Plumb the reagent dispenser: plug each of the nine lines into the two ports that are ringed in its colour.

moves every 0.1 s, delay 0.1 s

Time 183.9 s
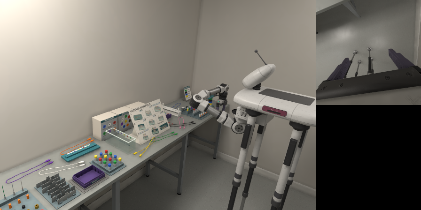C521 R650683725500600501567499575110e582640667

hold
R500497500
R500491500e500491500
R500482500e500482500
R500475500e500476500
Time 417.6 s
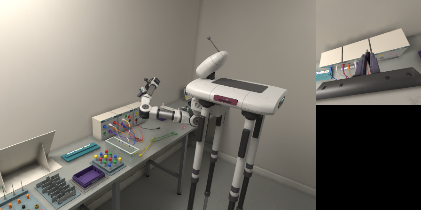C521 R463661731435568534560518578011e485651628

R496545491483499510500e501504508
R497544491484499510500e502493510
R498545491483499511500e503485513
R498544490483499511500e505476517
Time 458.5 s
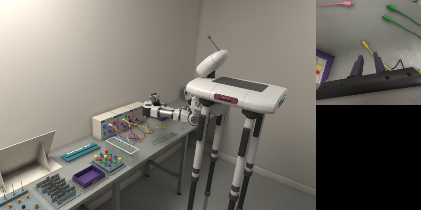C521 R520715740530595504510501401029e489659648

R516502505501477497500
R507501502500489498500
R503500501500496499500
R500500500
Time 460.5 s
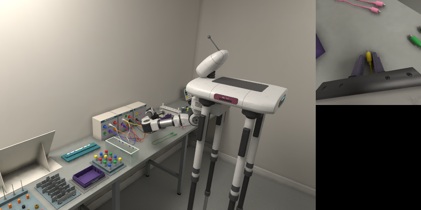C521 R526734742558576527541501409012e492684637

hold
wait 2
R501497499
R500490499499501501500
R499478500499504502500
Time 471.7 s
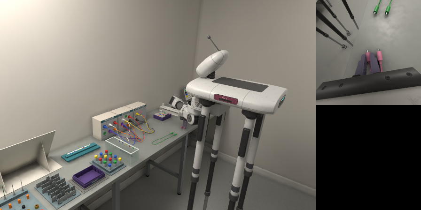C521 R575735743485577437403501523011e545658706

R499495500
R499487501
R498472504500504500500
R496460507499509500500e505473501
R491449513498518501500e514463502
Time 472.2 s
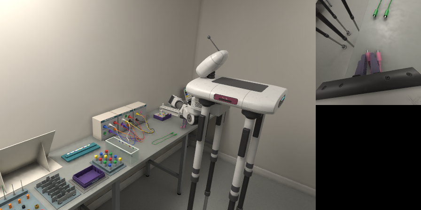C521 R574727744483577438404501527011e545651706

R487443519497526502500e520460501
R484439524497533502500e525455500
R483439526497536502500e521456496
R481438528498538502500e513458493
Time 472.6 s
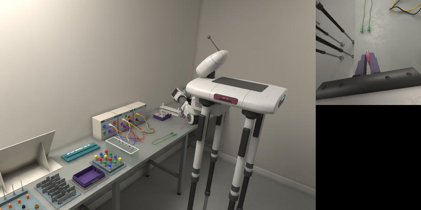C521 R569704752459574447421500562011e553633706

R481438528498538503500e506459489
R481438528498538503500e498461486
R482438527498538503500e492462483
R482438527499538503500
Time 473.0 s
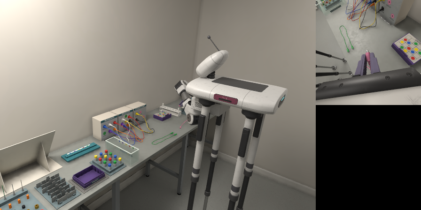C521 R560678763434571475465500594011e553617701

R482438526499538503500e479464475
R484439524500538503500e466477476
R486439520501538504500e457488476
R488438514502535504500e457492476
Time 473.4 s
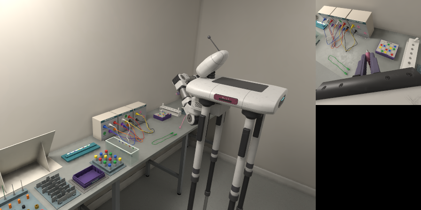C521 R553652772428568514519500598011e541606690

R491437508502530504500e463494476
R494436502502522505500e474495481
R497436498503515505500e485496487
R500435494504510505500e493495492
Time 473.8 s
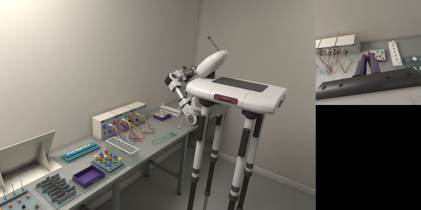C521 R550626774434562543555500584011e530604681

R501434490505507506500e498496495
R501434489505506506500e501496498
R500435490505506505500e504497500
R497438495505505505500e507497502
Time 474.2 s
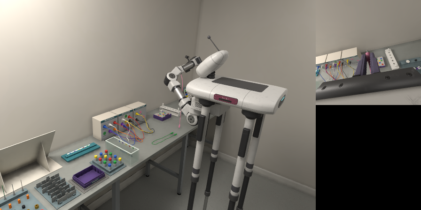C521 R550595770435552556565500576011e530602680

R493444499505503505500e510498505
R488459502503500503500e510498506
R483478504501496501500e508501506
R478504506501494501500e497508504
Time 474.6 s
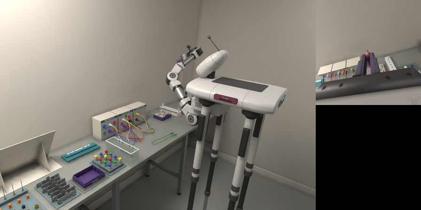C521 R547577769434546559566500575011e534601682

R474526506501494501500e483516501
R468542505500496500500e469524498
R465550503e463529494
R463551498498500498500e460526486
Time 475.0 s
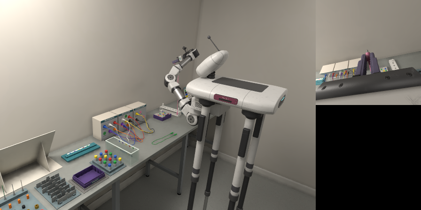C521 R535588771430545555561500579011e523610680

R462550494497500496500
R461547491495500494500
R461549490494500494500
R461551489494500493500
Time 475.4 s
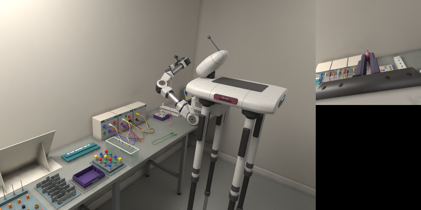C521 R519609767432552552561500579011e508621672

R462554489494500493500e471523475
R464556491494500492500
R467557492493500492500
R471557493493500492500
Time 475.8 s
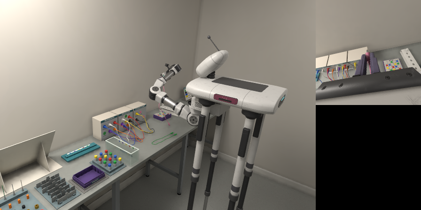C521 R502634762439564547561499579011e498631662

R473555494494500493500e485530486
R478549496496500495500e488531489
R483545497497500497500
R489543498
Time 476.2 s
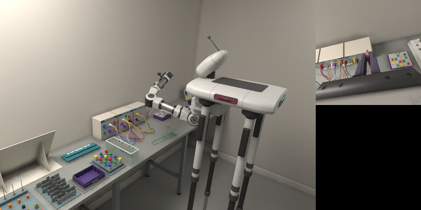C521 R493653760444571543561499579011e493643656

R493542498499500499500
R496541498499500498500e496524495
R497540499
R498541499499500499500
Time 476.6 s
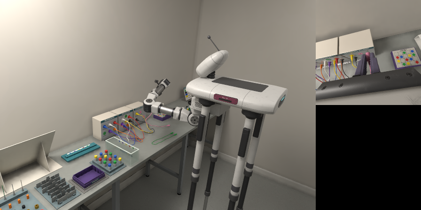C521 R490672759446573542561499579011e491653654

R498541499499500499500
R497540499499500499500
R498540499499500499500e500522497
R498540499499500499500e500525495
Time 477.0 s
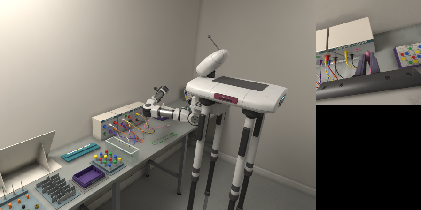C521 R489687759447574541561500579011e491661652

R498541499499500498500
R497540499499500498500
R497541499
R496539500499500499500
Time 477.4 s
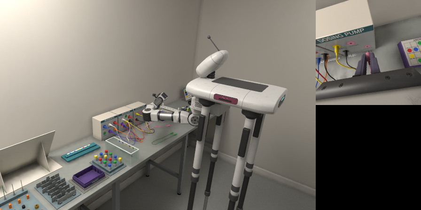C521 R488704759448576540561499579011e491670650

R494535503e503516499
R490528508499501499500e504514502
R487521511e505511506
R487513510
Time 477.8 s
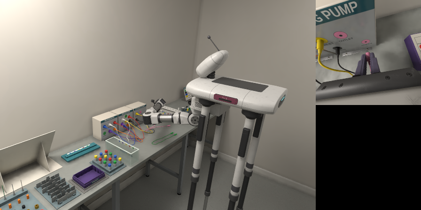C521 R484717761450577539561500579011e493675651

R491508508
R495503504
hold
hold
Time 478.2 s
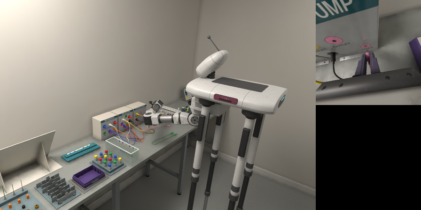C521 R481720763450577540561499579011e493676652

hold
R500500500
hold
R498500501
R496500501
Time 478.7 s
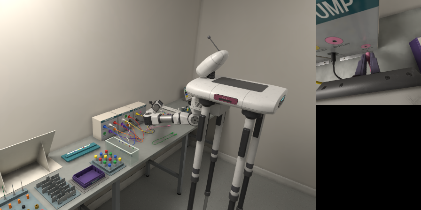C521 R481720763450577540561499579011e493676652

R495500502
R495500503
R496500504
R496500504
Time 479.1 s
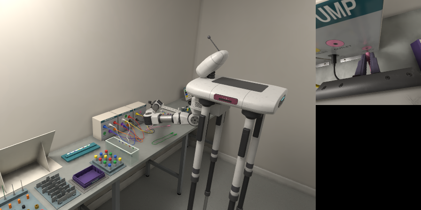C521 R479720764450577540561500579011e493675653

R496500504
R495500504
R494500504
R494500505
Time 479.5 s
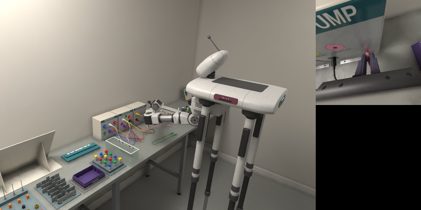C521 R478721765450577539561499579011e494675653

R493500506
R492500507
R491500507
R492500506
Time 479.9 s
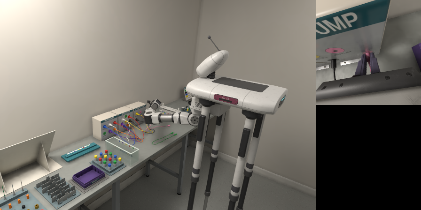C521 R476721766450578539561500579011e494675655

R492500506
hold
hold
R493500506502500502500
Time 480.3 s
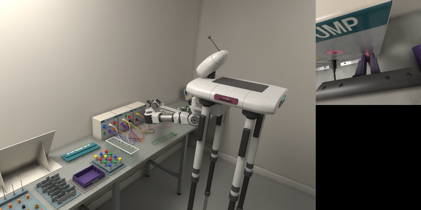C521 R476720766451578538561500579011e494674655

hold
hold
hold
hold
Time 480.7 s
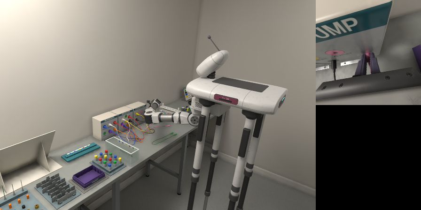C521 R476720766451578538561500580011e494674655

R497500503
R501500500502500502515
hold
R501500500501501501500
